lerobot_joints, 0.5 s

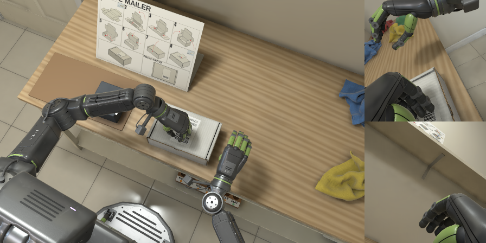R joints 19 60 -46 123 130 47 -73, 527 -237 984, 87 13 -48, 49 -4 87, 30, tips 15 24 125, 21 69 125, 4 69 125, -13 70 122, -28 72 109. L joints 61 17 -61 89 78 -70 -16, 466 -57 915, -10 -7 -99, -23 97 -4, 13, tips 11 -31 121, 22 -59 127, 3 -59 126, -13 -61 122, -29 -61 110. Torso joints 410. Base. Camera 126 -263 2058, 32 18 -93, 48 -88 0
{"right_j1.pos": 19.4, "right_j2.pos": 60.1, "right_j3.pos": -46.2, "right_j4.pos": 123.1, "right_j5.pos": 130.1, "right_j6.pos": 47.5, "right_j7.pos": -73.1, "right_grip.pos": 31, "right_thumb_x.pos": 14.8, "right_thumb_y.pos": 23.9, "right_thumb_z.pos": 124.6, "right_index_x.pos": 21.0, "right_index_y.pos": 68.9, "right_index_z.pos": 125.0, "right_middle_x.pos": 4.0, "right_middle_y.pos": 69.0, "right_middle_z.pos": 125.2, "right_ring_x.pos": -12.5, "right_ring_y.pos": 69.8, "right_ring_z.pos": 121.8, "right_little_x.pos": -27.6, "right_little_y.pos": 71.7, "right_little_z.pos": 109.4, "left_j1.pos": 61.2, "left_j2.pos": 17.5, "left_j3.pos": -60.8, "left_j4.pos": 88.5, "left_j5.pos": 77.8, "left_j6.pos": -70.5, "left_j7.pos": -15.9, "left_grip.pos": 14, "left_thumb_x.pos": 10.5, "left_thumb_y.pos": -30.6, "left_thumb_z.pos": 121.4, "left_index_x.pos": 21.9, "left_index_y.pos": -58.8, "left_index_z.pos": 126.9, "left_middle_x.pos": 3.0, "left_middle_y.pos": -58.8, "left_middle_z.pos": 125.7, "left_ring_x.pos": -13.1, "left_ring_y.pos": -61.2, "left_ring_z.pos": 122.4, "left_little_x.pos": -28.8, "left_little_y.pos": -60.9, "left_little_z.pos": 110.0, "t1.pos": 409.6, "forward.pos": 0.0, "left.pos": 0.0, "turn_left.pos": 0.0}

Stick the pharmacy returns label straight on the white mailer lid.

{"right_j1.pos": 19.5, "right_j2.pos": 60.3, "right_j3.pos": -46.1, "right_j4.pos": 123.2, "right_j5.pos": 130.3, "right_j6.pos": 47.5, "right_j7.pos": -73.2, "right_grip.pos": 31, "right_thumb_x.pos": 14.7, "right_thumb_y.pos": 24.1, "right_thumb_z.pos": 124.5, "right_index_x.pos": 21.0, "right_index_y.pos": 69.0, "right_index_z.pos": 125.1, "right_middle_x.pos": 4.0, "right_middle_y.pos": 69.2, "right_middle_z.pos": 125.2, "right_ring_x.pos": -12.5, "right_ring_y.pos": 69.7, "right_ring_z.pos": 122.0, "right_little_x.pos": -27.1, "right_little_y.pos": 71.9, "right_little_z.pos": 109.6, "left_j1.pos": 61.4, "left_j2.pos": 33.0, "left_j3.pos": -53.4, "left_j4.pos": 104.2, "left_j5.pos": 84.3, "left_j6.pos": -72.5, "left_j7.pos": -7.6, "left_grip.pos": 43, "left_thumb_x.pos": 12.9, "left_thumb_y.pos": -18.3, "left_thumb_z.pos": 123.3, "left_index_x.pos": 20.8, "left_index_y.pos": -74.7, "left_index_z.pos": 126.1, "left_middle_x.pos": 4.3, "left_middle_y.pos": -74.3, "left_middle_z.pos": 125.7, "left_ring_x.pos": -12.5, "left_ring_y.pos": -74.4, "left_ring_z.pos": 121.4, "left_little_x.pos": -27.6, "left_little_y.pos": -76.8, "left_little_z.pos": 109.1, "t1.pos": 408.6, "forward.pos": 0.0, "left.pos": -0.2, "turn_left.pos": 0.0}
